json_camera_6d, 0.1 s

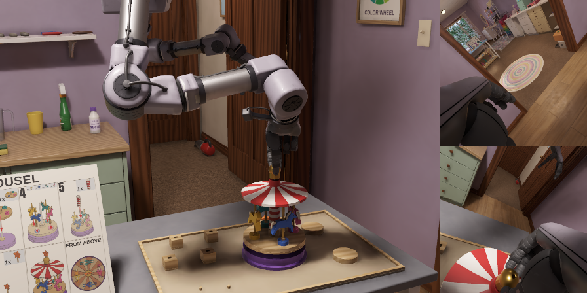R 129 48 1186, 2 96 27, 5 -27 96, 21, tips 14 27 124, 22 64 126, 5 62 124, -11 40 62, -27 38 56. L 138 -200 1776, 10 96 27, -99 11 -4, 96, tips 15 12 123, 26 -105 124, 5 -106 125, -16 -106 122, -40 -102 103. Base. Camera 612, -2 -96 -28
{"right": {"position": [0.129, 0.048, 1.186], "rotation": [-0.998, 0.003, 0.055, 0.052, -0.274, 0.960], "gripper": 0.021, "thumb": [0.014, 0.027, 0.124], "index": [0.022, 0.064, 0.126], "middle": [0.005, 0.062, 0.124], "ring": [-0.011, 0.040, 0.062], "little": [-0.027, 0.038, 0.056]}, "left": {"position": [0.138, -0.200, 1.776], "rotation": [0.067, 0.268, -0.961, -0.993, 0.111, -0.038], "gripper": 0.096, "thumb": [0.015, 0.012, 0.123], "index": [0.026, -0.105, 0.124], "middle": [0.005, -0.106, 0.125], "ring": [-0.016, -0.106, 0.122], "little": [-0.040, -0.102, 0.103]}, "base": [0.000, 0.000, 0.000]}

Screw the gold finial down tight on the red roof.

{"right": {"position": [0.129, 0.050, 1.187], "rotation": [-0.875, -0.119, 0.470, 0.484, -0.249, 0.839], "gripper": 0.006, "thumb": [0.017, 0.046, 0.118], "index": [0.021, 0.051, 0.122], "middle": [0.005, 0.054, 0.121], "ring": [-0.011, 0.040, 0.060], "little": [-0.027, 0.038, 0.054]}, "left": {"position": [0.137, -0.200, 1.776], "rotation": [0.067, 0.270, -0.961, -0.993, 0.111, -0.038], "gripper": 0.096, "thumb": [0.015, 0.012, 0.123], "index": [0.026, -0.105, 0.124], "middle": [0.005, -0.106, 0.125], "ring": [-0.016, -0.106, 0.122], "little": [-0.040, -0.102, 0.103]}, "base": [0.000, 0.000, 0.000]}
